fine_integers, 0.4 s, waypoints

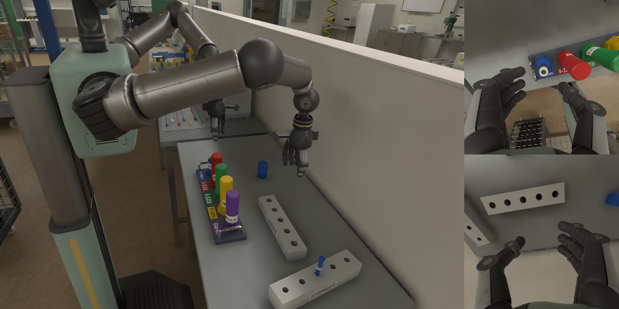R 618 -203 221, 0 0 -100, 17 98 0, 55, tips 0 -37 145, 23 35 146, 0 35 147, -23 35 147. L 440 132 219, 1 0 -100, -41 -91 -1, 55, tips 0 37 145, 23 -35 146, 0 -35 147, -23 -35 146. Base. Camera 132 -887 721, 30 81 -49, 94 -34 2
61766,-20315,22069,-2725,-31268,-43,5494,0,-3737,14468,2303,3508,14614,0,3527,14671,-2303,3497,14662,43999,13175,21916,-30686,6581,-165,5478,0,3712,14479,2303,-3485,14629,0,-3536,14652,-2303,-3474,14613,0,0,0

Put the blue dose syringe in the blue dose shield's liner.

61816,-20220,22065,-2722,-31265,-39,10991,0,-6768,14695,2303,8934,13759,0,6694,14805,-2303,8543,14000,44046,13261,21884,-30687,6582,-157,5469,0,3690,14482,2303,-3571,14584,0,-3500,14647,-2303,-3509,14618,-4,-12,-2
